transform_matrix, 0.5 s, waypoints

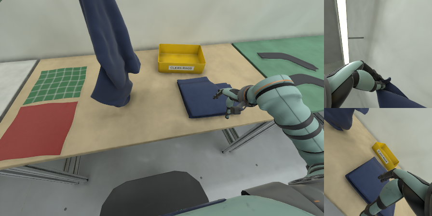R 361 -318 139, 0 0 -100, 100 0 0, 81, tips 13 -10 103, 18 89 104, 3 90 105. L 600 65 603, 70 55 -46, -39 -26 -89, 0, tips 13 -33 106, 18 -43 106, 3 -41 106. Base. Head -12 49. Camera 121 -18 534, 57 -13 -81, -20 -98 2
right matrix: 0.000 1.000 -0.002 0.361 1.000 0.000 0.001 -0.318 0.001 -0.002 -1.000 0.139; gripper: 0.081; thumb: 0.013 -0.010 0.103; index: 0.018 0.089 0.104; middle: 0.003 0.090 0.105
left matrix: 0.605 -0.386 0.697 0.600 -0.796 -0.256 0.549 0.065 -0.034 -0.886 -0.462 0.603; gripper: 0.000; thumb: 0.013 -0.033 0.106; index: 0.018 -0.043 0.106; middle: 0.003 -0.041 0.106
base: 0.000 0.000 0.000
head: -0.201 0.848

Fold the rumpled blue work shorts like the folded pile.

left matrix: 0.705 -0.296 0.645 0.607 -0.710 -0.296 0.640 0.063 0.001 -0.908 -0.419 0.622; thumb: 0.018 -0.070 0.085; index: 0.015 -0.018 0.092; middle: 0.005 -0.029 0.098
